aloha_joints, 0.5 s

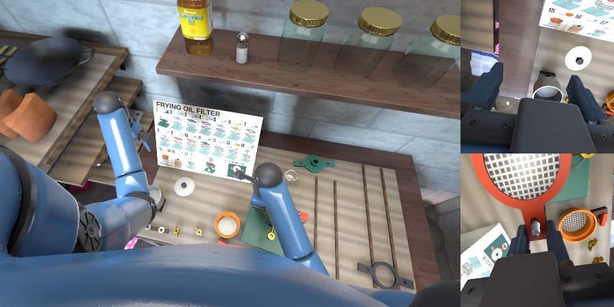R joints -32 -4 111 0 -107 131, 355 -41 958, 0 0 -100, -99 15 0, 27. L joints 31 16 99 0 -115 -31, 457 446 1030, 0 0 -100, 0 -100 0, 94. Torso joints 825. Base. Camera 94 13 1734, 49 10 -87, 19 -98 0
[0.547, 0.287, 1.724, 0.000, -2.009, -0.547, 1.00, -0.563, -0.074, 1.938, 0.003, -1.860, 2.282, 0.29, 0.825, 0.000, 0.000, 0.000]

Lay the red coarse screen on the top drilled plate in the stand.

[0.548, 0.287, 1.722, 0.000, -2.008, -0.548, 1.00, -0.564, -0.075, 1.918, 0.002, -1.844, 2.283, 0.44, 0.825, 0.000, 0.000, 0.000]
